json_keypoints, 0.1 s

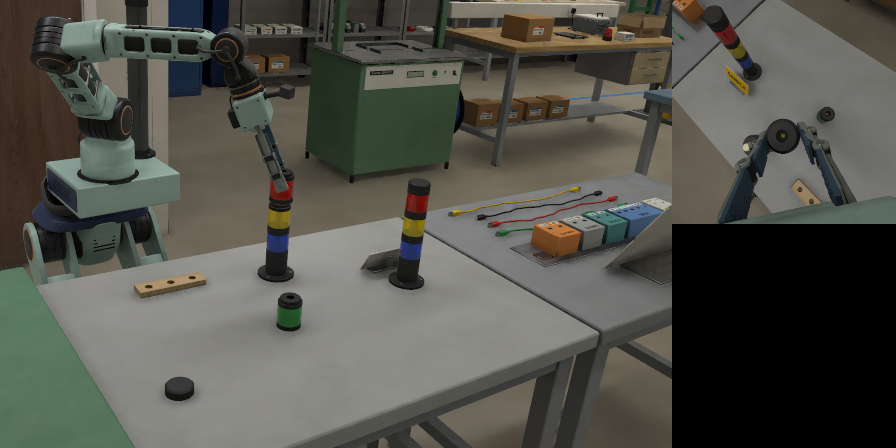R 567 143 269, 25 31 -92, 79 -61 1, 48. Camera 1756 -725 787, -70 61 -39, 63 78 8
{"arm": {"points": [536.9, 105.7, 379.1, 540.3, 163.8, 268.8, 594.0, 122.0, 269.4]}}

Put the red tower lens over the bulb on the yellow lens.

{"arm": {"points": [502.7, 129.2, 393.2, 502.8, 185.6, 283.2, 553.3, 154.4, 283.3]}}
